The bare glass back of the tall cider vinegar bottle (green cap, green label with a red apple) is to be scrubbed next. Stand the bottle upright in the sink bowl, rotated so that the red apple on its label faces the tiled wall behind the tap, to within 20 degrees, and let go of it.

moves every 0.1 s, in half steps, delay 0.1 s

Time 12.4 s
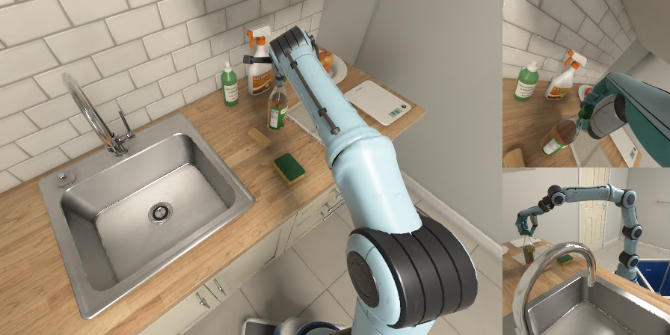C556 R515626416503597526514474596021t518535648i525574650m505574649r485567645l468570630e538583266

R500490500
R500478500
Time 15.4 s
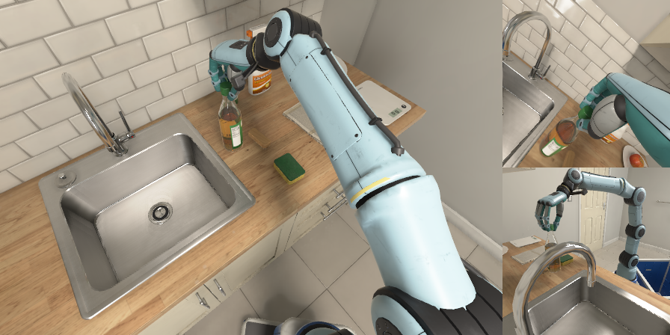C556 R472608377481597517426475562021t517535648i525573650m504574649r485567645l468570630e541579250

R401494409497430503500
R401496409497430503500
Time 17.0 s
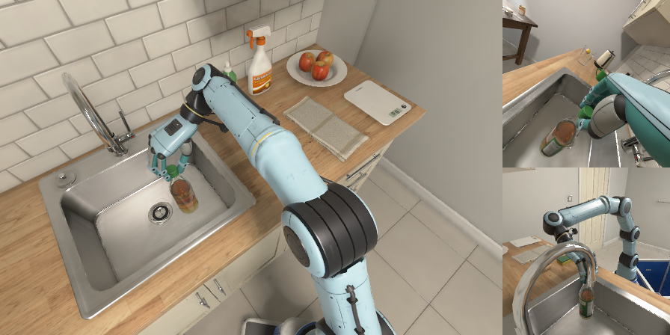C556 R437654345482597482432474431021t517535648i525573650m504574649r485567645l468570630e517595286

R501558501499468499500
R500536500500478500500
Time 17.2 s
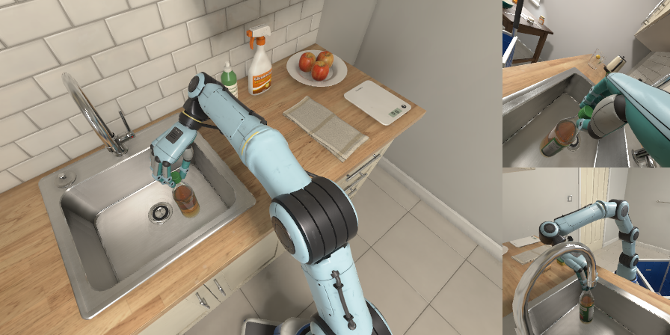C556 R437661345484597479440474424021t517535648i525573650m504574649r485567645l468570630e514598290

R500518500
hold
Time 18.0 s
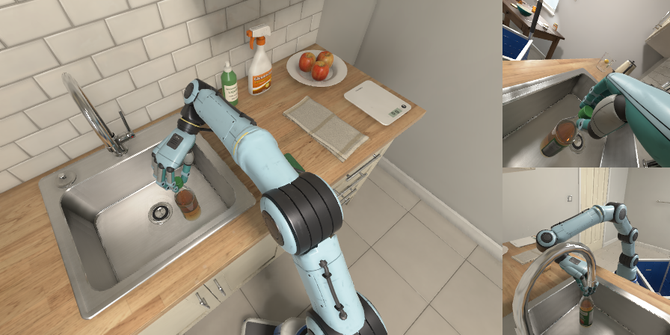C556 R437665345485597478446474420021t517535648i525573650m504574649r485567645l468570630e512600292

hold
hold
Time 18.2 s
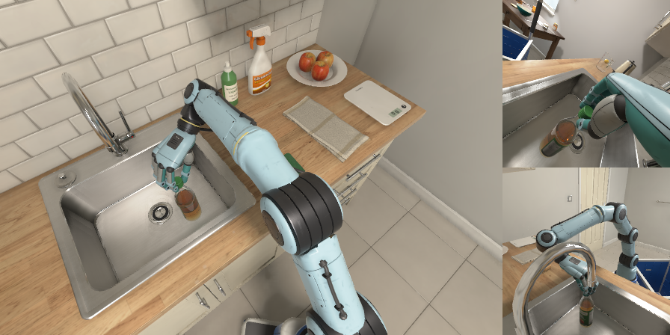C556 R437665345485597478446474420021t517535648i525573650m504574649r485567645l468570630e512600292

R501496499
R501502499
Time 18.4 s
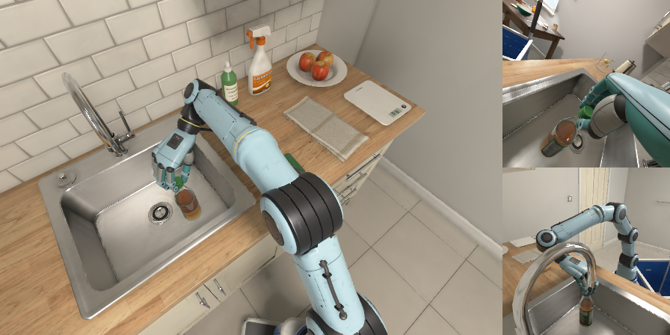C556 R437665345485597478446474420021t517535648i525573650m504574649r485567645l468570630e513600292

R500506500
R500510500
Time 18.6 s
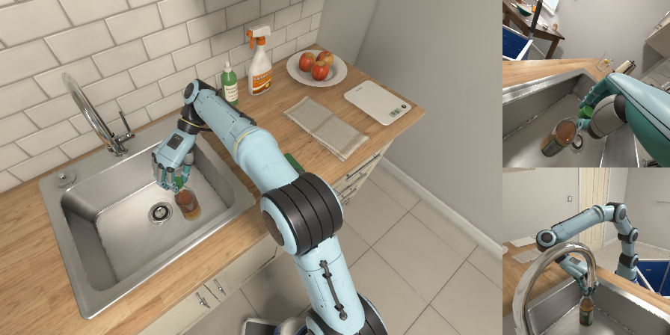C556 R437666345485597478446474420021t517535648i525573650m504574649r485567645l468570630e512600292

R500510500
R500510500
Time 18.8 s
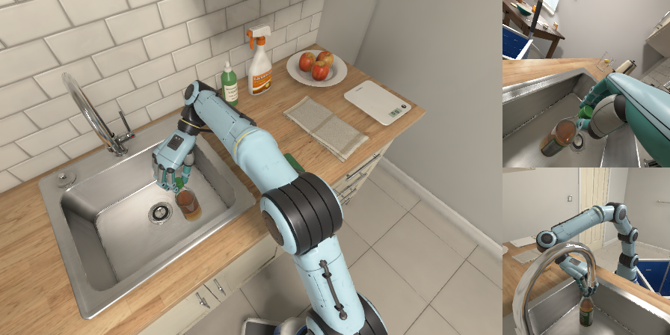C556 R437667345485597478446474420021t517535648i525573650m504574649r485567645l468570630e512600292

R500510500t505529490m501490496
R503512500
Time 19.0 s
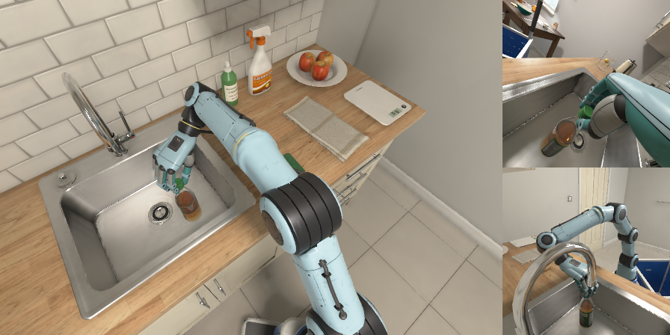C556 R437668345485597478446474420021t517535648i525573650m504574649r485567645l468570630e512601292

R500496500
R501494499
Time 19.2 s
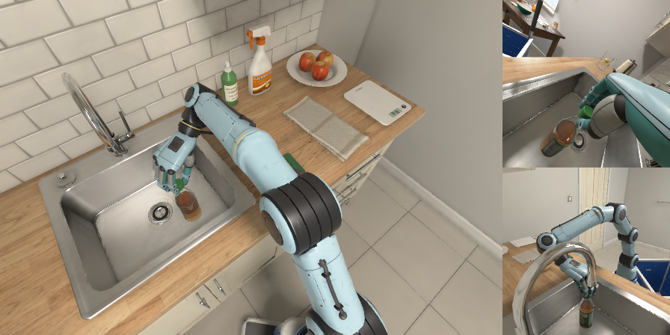C556 R437668345485597479446474420021t518535648i525573650m505574649r485567645l468570630e512600292

hold
hold
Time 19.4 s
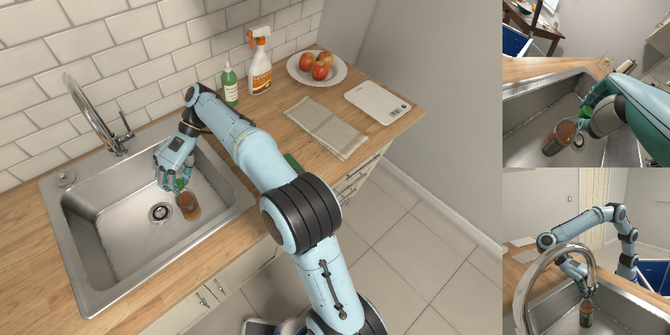C556 R437668345485597478446474420021t519535648i525573650m505573649r485567645l468570630e512600292

hold
hold
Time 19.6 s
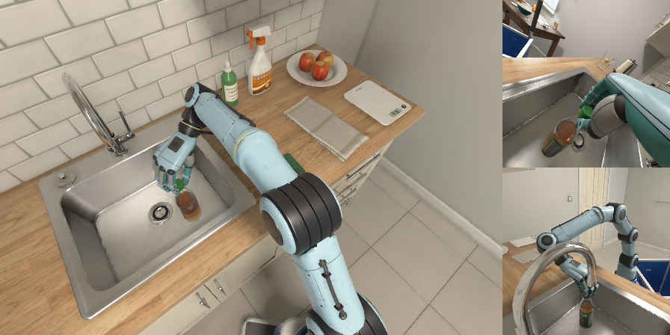C556 R437668345485597478446474420021t519535648i525573650m505573649r485567645l468570630e512600292

R501496501t502527491m501491496
R500502500t501513496i499491497m500496498
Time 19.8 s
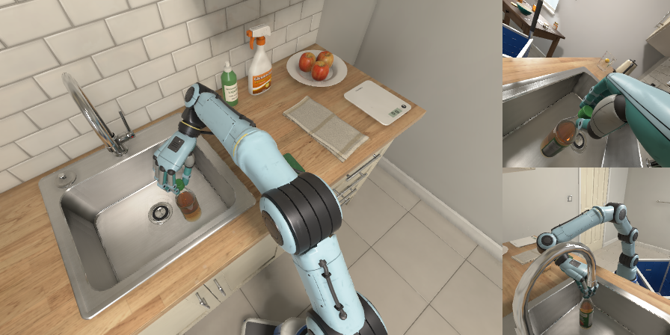C556 R437668345485597478446474420021t519535648i525573650m505573649r485567645l468570630e512600292

Rt501500500i500501500m499500500
Rt500499500m500501500r500501500l500501500
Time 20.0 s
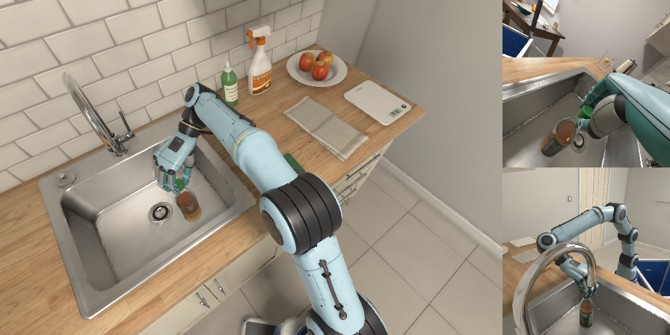C556 R437668345485597478446474420023t519534648i525574650m504574649r485567645l468570630e512600292

hold
Rt500500499i500501500m501501500r500502500l500502500
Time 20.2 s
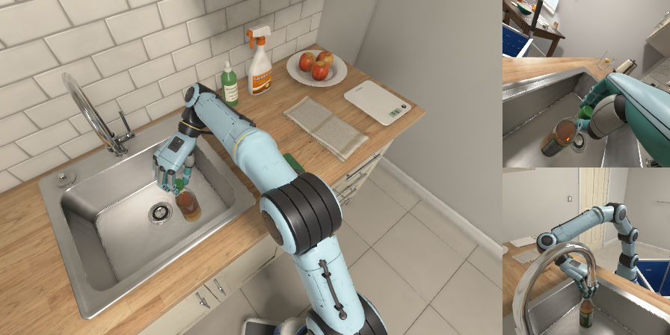C556 R437668345485597478446474420025t519533648i525575650m504575649r485568645l468570630e512600292

Rt500499500m500501500r500502500l500502500
Rt500496500i500506500m500506500r500506500l500506500
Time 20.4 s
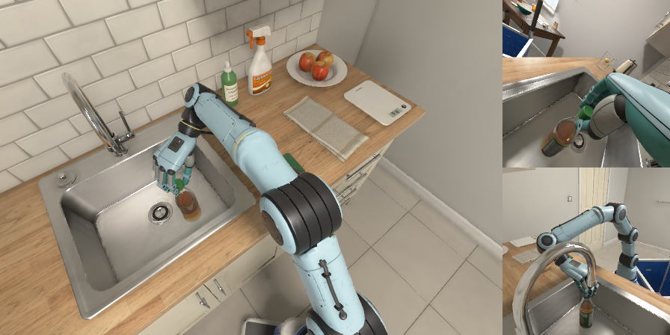C556 R437668345485597478446474420026t519532648i525576650m505575649r485569645l468571630e512601292

Rt500492500i500509499m500510499r500512500l501509500
R501486499500502500500t500491500i500511499m500511499r500512500l500516500
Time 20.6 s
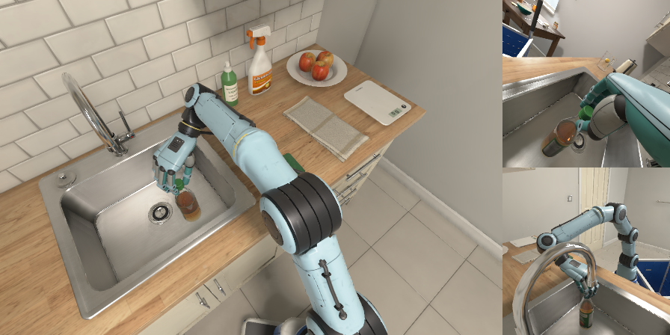C556 R437668345485597478446474420031t518530648i525579650m505579649r485572645l467575630e512601292

R501466499500506500500t500491500i500510500m500511500r500515500l500516500
R503432500500512500500t499491500i500510500m500510500r500515500l500514500
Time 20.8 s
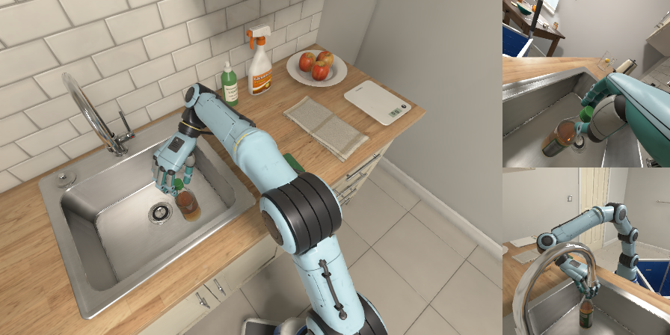C556 R437668345485597478446474420044t518524648i525586649m505586649r485581645l468584630e513600292

R501404499500518500500t499490500i500510500m500510500r500515500l500510500
R508386488500524500500t500493500l500508500
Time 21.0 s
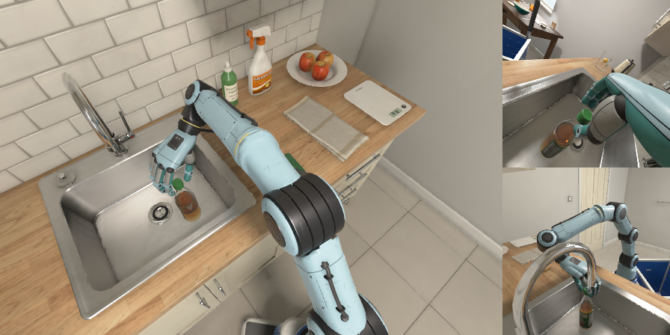C556 R438662345485597479443474422056t518519648i525592649m505593649r485591645l468593630e514598290

R518382475500526500500l500506500
R536394454500526500500
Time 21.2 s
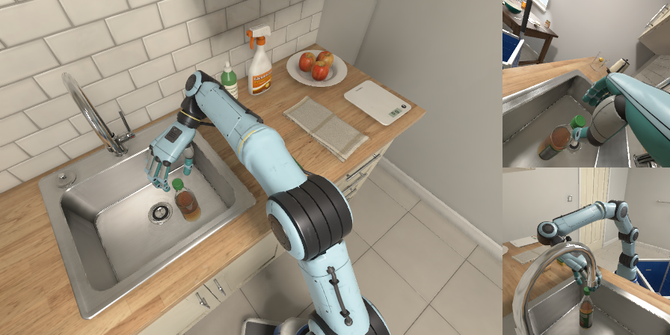C556 R438653344484597480438474426065t518514648i525597649m505597649r485597645l468599630e517595286

R546412439500524500500
R546438439500520500500
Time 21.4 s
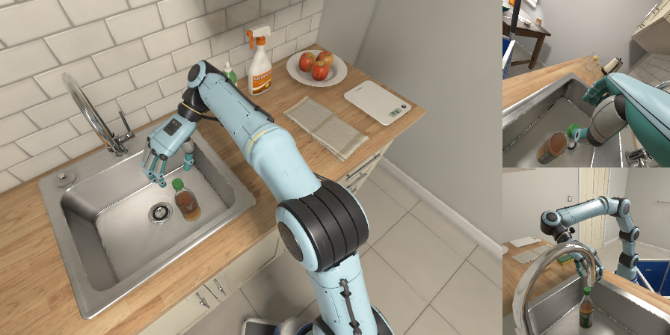C556 R441645341482597481433474431066t518513648i525597649m505598649r485598645l468601630e522591279

R538462451500514500500
R523482470500508500500
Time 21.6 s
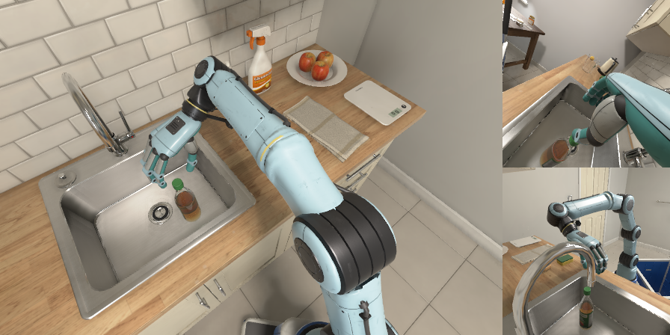C556 R445640336481597482429474435067t518513648i525597649m505598649r485598645l468601630e526587272

hold
R503496494
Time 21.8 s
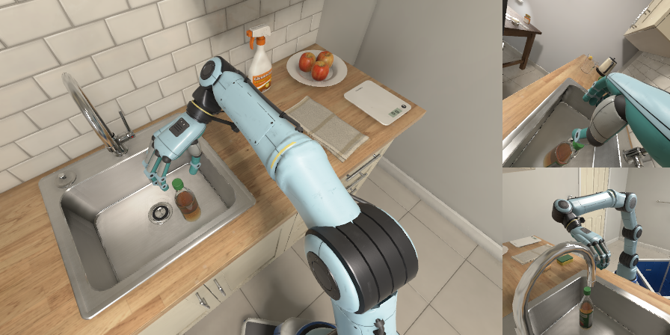C556 R446638333481597483427474436067t518513648i525597649m505598649r485598645l468601630e527586270

hold
hold
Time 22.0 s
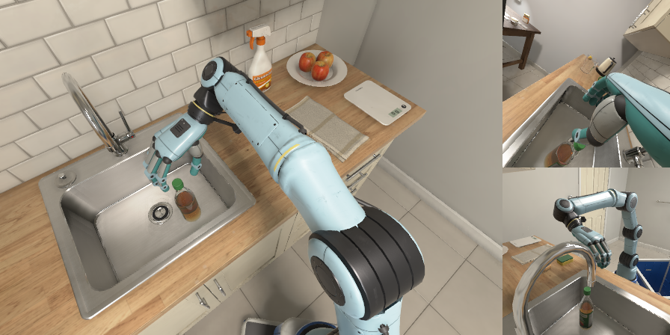C556 R447638333481597483427474437067t518513648i525597649m505598649r485598645l468601630e527586270

hold
hold
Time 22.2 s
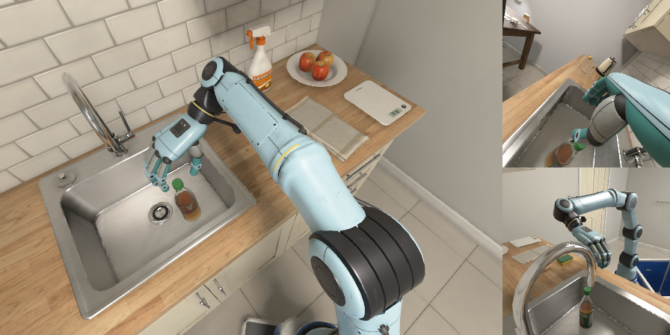C556 R446638333481597483427474437067t518513648i525597649m505598649r485598645l468601630e527586270

hold
hold
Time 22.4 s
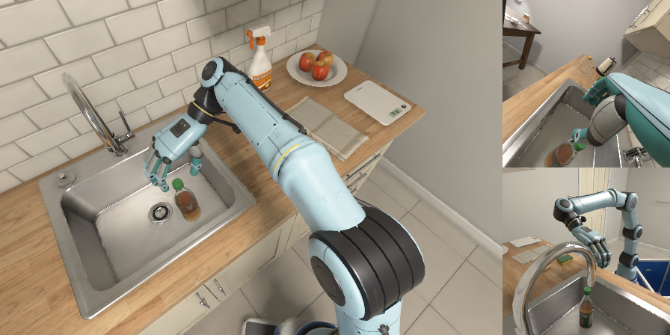C556 R446638333481597483427474436067t518513648i525597649m505598649r485598645l468601630e527586270

hold
hold
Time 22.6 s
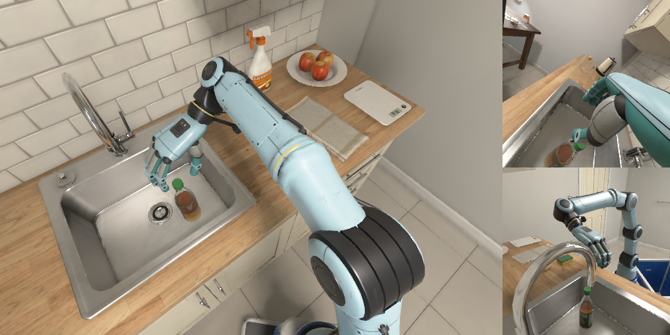C556 R446638333481597483427474436067t518513648i525597649m505598649r485598645l468601630e527586270

done
